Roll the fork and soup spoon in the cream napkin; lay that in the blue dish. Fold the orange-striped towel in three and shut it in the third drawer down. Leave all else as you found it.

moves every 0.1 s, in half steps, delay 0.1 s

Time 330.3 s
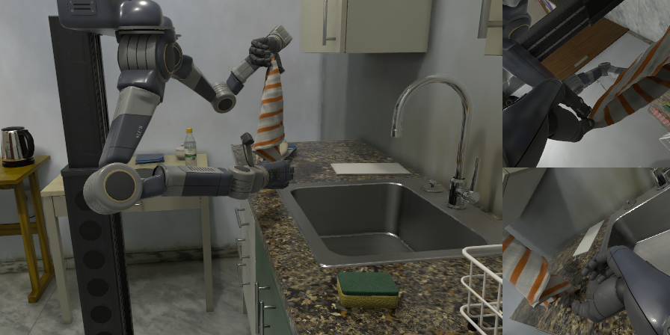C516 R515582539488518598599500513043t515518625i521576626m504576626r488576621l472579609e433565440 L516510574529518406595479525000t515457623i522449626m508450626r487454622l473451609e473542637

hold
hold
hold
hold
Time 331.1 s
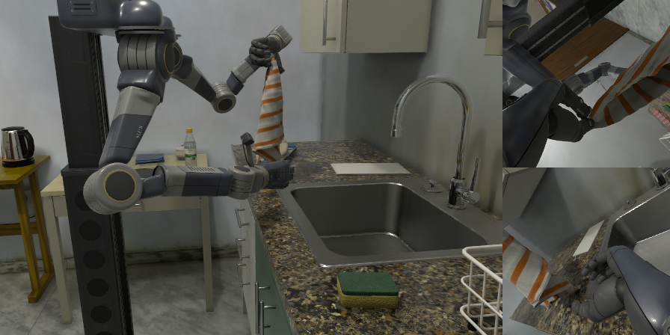C516 R515582539487518597599499514043t515518625i521576626m504576626r488576621l472579609e435564438 L516510574529518406595479525000t515457623i522449626m508450626r487454622l473451609e473542637

R461486508483470485500e544472461
R461486508483470485500
R461486510483470487500
R461486510483470487500
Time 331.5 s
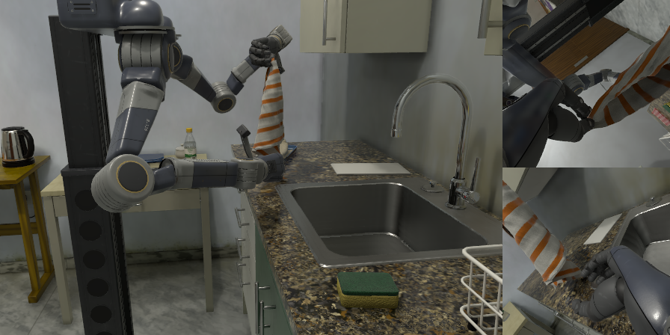C516 R506579540468533589593492536038t515520625i521573626m504573626r488574621l472576609e445557430 L516510574529518406595479525000t515457623i522449626m508450626r487454622l473451609e473542637

R461486512483470485500
R463488514483472485500
R463488522483476485500
R464488526483482483500
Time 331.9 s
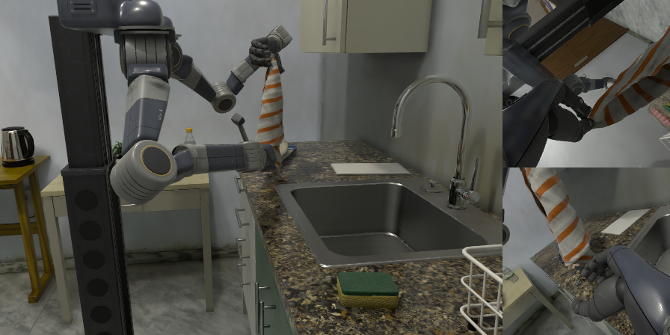C516 R498577543455548575582489557038t515520625i521573626m504573626r488574621l472576609e459549425 L516510574529518406595479525000t515457623i522449626m508450626r487454622l473451609e472542637

R470492528487490485500
R478496527489498487500
R478494527491500489500
R476490529493500490500
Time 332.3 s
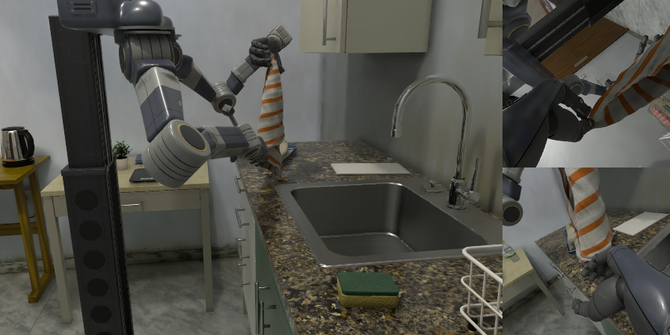C516 R492576548456561566576487563038t515520625i521573626m504573626r488574621l472576609e475539424 L516510574529518406595479525000t515457623i522449626m508450626r487454622l473451609e472542637

R478492537491500485500e478570537
R483494545485502479500e446614563
R500496540485506483500e468588564
R518500527490506493500e503542546
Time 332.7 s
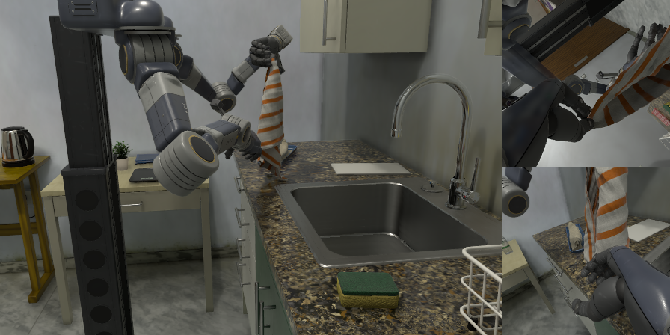C516 R489575557464571561575483564038t515520625i521573626m504573626r488574621l472576609e469556435 L516509574529518406595479525000t515457623i522449626m508450626r487454622l473451609e472542637

R531506514494504502500
R534506506 L502500498
R534506502498502502500
R532504502498502502500
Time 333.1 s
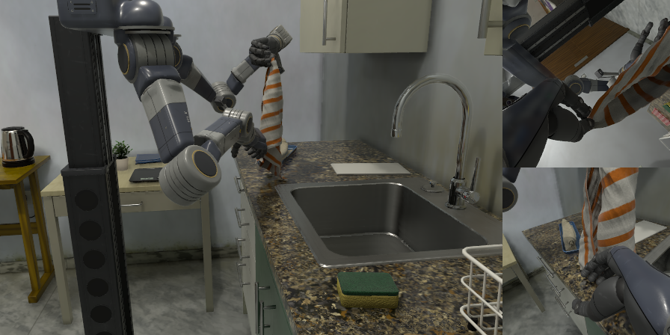C516 R496576560465573559577486563038t515520625i521573626m504573626r488574621l472576609e474557439 L516510574529518406595480525000t515457623i522449626m508450626r487454622l473451609e473542637

R530504504498502502500
R532504504498504502500
R534504504
R534504504500502502500
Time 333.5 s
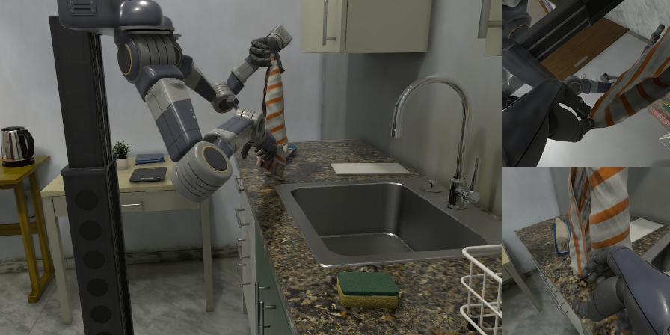C516 R503577561465574558578489562038t515520625i521573626m504573626r488574621l472576609e478556441 L516510574529518406595479525000t515457623i522449626m508450626r487454622l473451609e473542637

R532504504498502504500
R532504502
R522502501498502502500
R508500500500502500500
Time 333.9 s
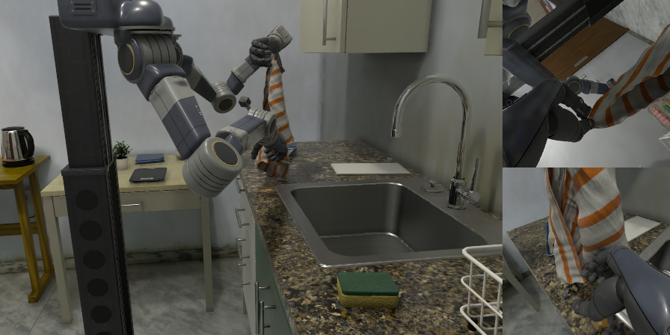C516 R511579562464573557579491561038t515520625i521573626m504573626r488574621l472576609e483554443 L516510574529518406595479525000t515457623i522449626m508450626r487454622l473451609e473542637

hold
hold
hold
hold
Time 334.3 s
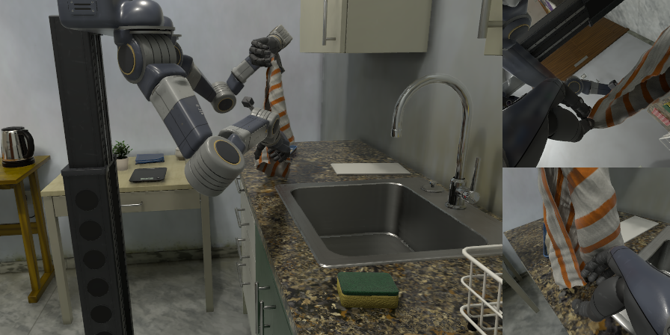C516 R511579562464574558579491560038t515520625i521573626m504573626r488574621l472576609e483555443 L516510574529518406595479525000t515457623i522449626m508450626r487454622l473451609e473542637

hold
R498500498
hold
hold
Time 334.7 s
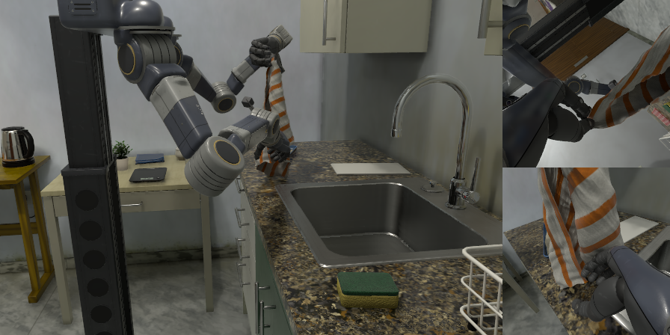C516 R511579562464573558579491560038t515520625i521573626m504573626r488574621l472576609e483555443 L516510574529518406595479525000t515457623i522449626m508450626r487454622l473451609e473542637

hold
hold
hold
hold
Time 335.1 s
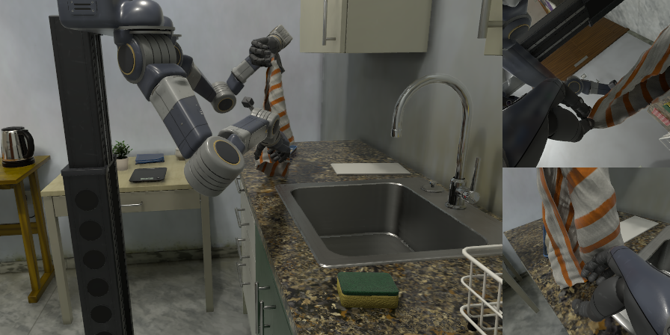C516 R511579562464573558579491560038t515520625i521573626m504573626r488574621l472576609e483555443 L516510574529518406595479525000t515457623i522449626m508450626r487454622l473451609e473542637

hold
hold
hold
hold
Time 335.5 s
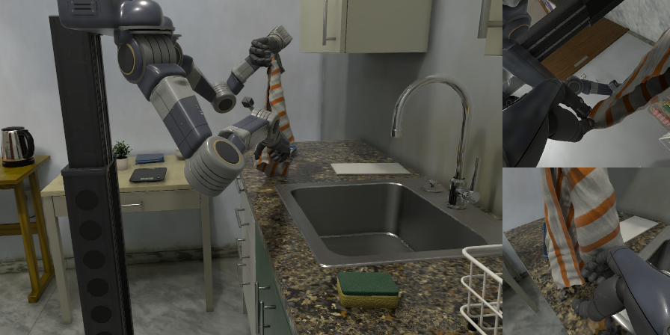C516 R511579562464574558579491560038t515520625i521573626m504573626r488574621l472576609e483555443 L516510574529518406595479525000t515457623i522449626m508450626r487454622l473451609e473542637

hold
hold
hold
hold
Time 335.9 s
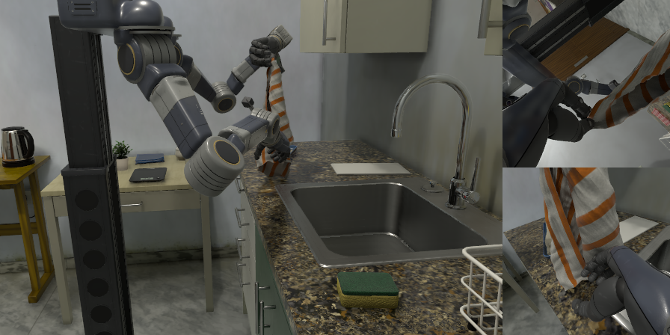C516 R511579562464574558579491560038t515520625i521573626m504573626r488574621l472576609e483555443 L516510574529518406595479525000t515457623i522449626m508450626r487454622l473451609e473542637

hold
hold
hold
hold
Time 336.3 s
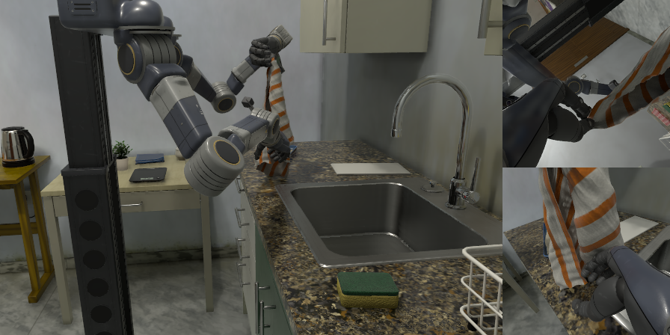C516 R511579562464574558579491560038t515520625i521573626m504573626r488574621l472576609e483555443 L516510574529518406595479525000t515457623i522449626m508450626r487454622l473451609e473542637

hold
hold
hold
hold
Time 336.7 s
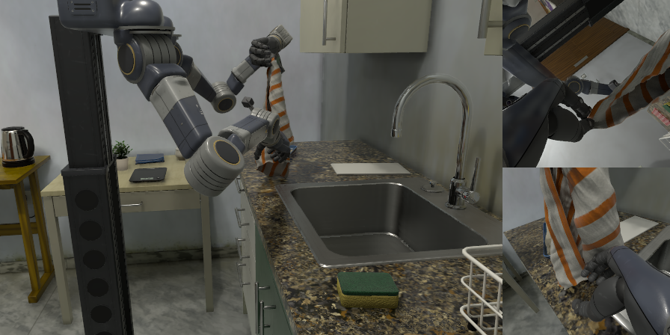C516 R511579562464574558579491560038t515520625i521573626m504573626r488574621l472576609e483555443 L516510574529518406595479525000t515457623i522449626m508450626r487454622l473451609e473542637

hold
hold
hold
hold
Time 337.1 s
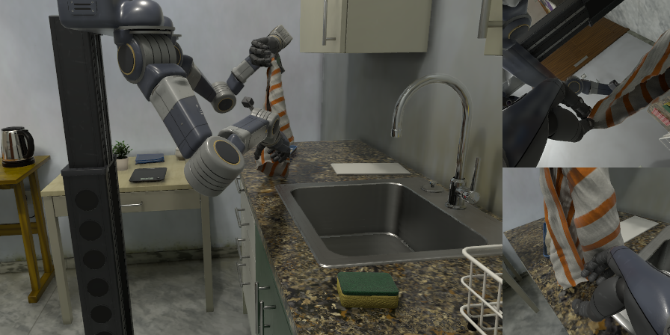C516 R511579562464574558579491560038t515520625i521573626m504573626r488574621l472576609e483555443 L516510574529518406595479525000t515457623i522449626m508450626r487454622l473451609e473542637

hold
hold
hold
hold
hold
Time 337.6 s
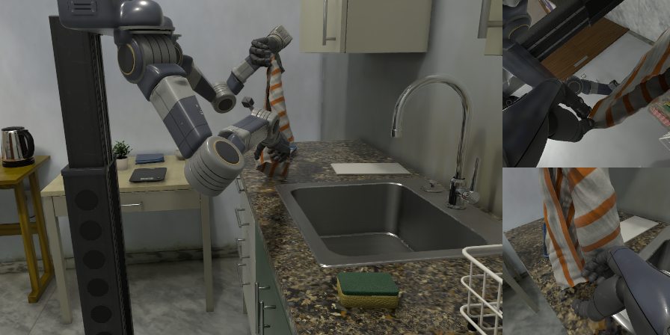C516 R511579562464574558579491560038t515520625i521573626m504573626r488574621l472576609e483555443 L516510574529518406595479525000t515457623i522449626m508450626r487454622l473451609e473542637

hold
hold
hold
hold
hold
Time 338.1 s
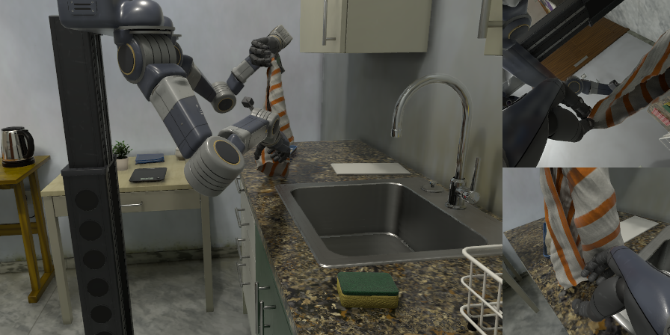C516 R511579562464574558579491560038t515520625i521573626m504573626r488574621l472576609e483555443 L516510574529518406595479525000t515457623i522449626m508450626r487454622l473451609e473542637

hold
R498500498500500502500
R508504498504498508500
R520506499509496517500
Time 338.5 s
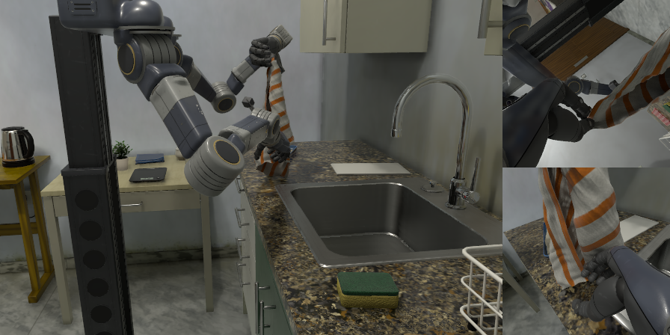C516 R512579562462572558579493561038t515520625i521573626m504573626r488574621l472576609e483554443 L516510574529518406595479525000t515457623i522449626m508450626r487454622l473451609e473542637

R526506498513496521500
R526506498513496521500
R520508505515492521500
R513506513517488521500
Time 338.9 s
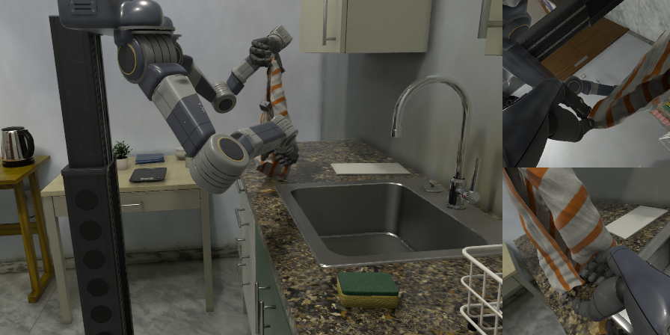C516 R517580562448559562577499564038t515520625i521573626m504573626r488574621l472576609e485555445 L516510574529518406595479525000t515457623i522449626m508450626r487454622l473451609e473542637

R507506518515484517500
R501506522515482515500
R493506522515480515500e516512541
R487506519513480513500
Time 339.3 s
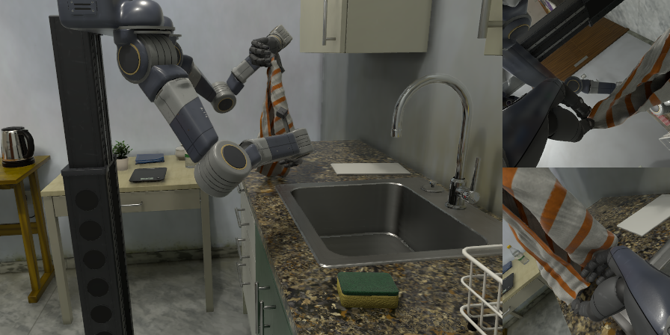C516 R517581567433544560567501574038t515520625i521573626m504573626r488574621l472576609e487559454 L516510574529518406595479525000t515457623i522449626m508450626r487454622l473451609e473542637

R485504515511480513500
R481504513509480511500
R488502507506488506500
hold
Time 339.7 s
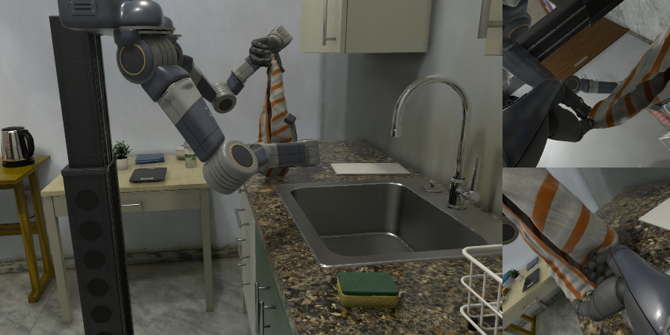C516 R514582570423535553557500582038t515520625i521573626m504573626r488574621l472576609e489560461 L516510574529518406595479525000t515457623i522449626m508450626r487454622l473451609e473542637

hold
hold
hold
hold
